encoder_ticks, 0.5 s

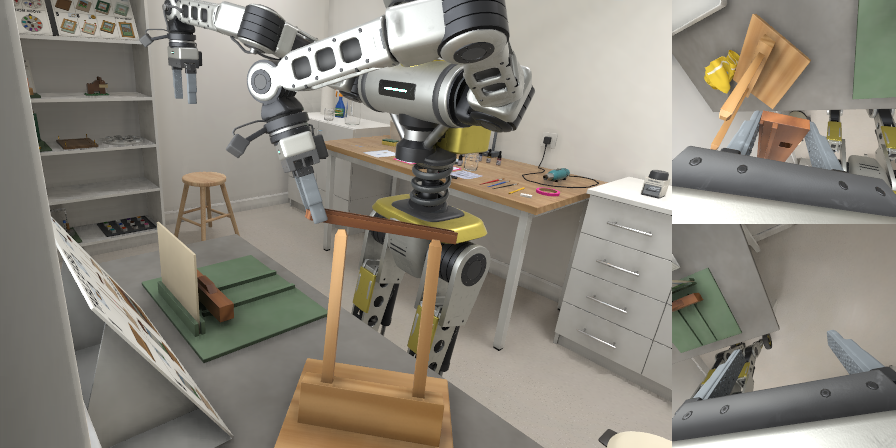R joints 110 -7 89 81 71 97 105, 422 -476 389, 0 0 -100, 0 -100 0, 110. L joints 117 28 -122 96 -69 94 38, 420 198 284, -19 36 -91, -38 -89 -27, 56. Torso joints 480. Base. Camera 774 778 525, -53 -77 -35, -84 54 5
3303,1967,3058,2966,2852,3149,3243,110,3378,2361,656,3144,1262,3113,2475,56,480,0,0,2048

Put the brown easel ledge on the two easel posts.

3302,1967,3059,2966,2852,3148,3242,110,3383,2362,635,3019,1201,3210,2152,45,481,0,0,2048
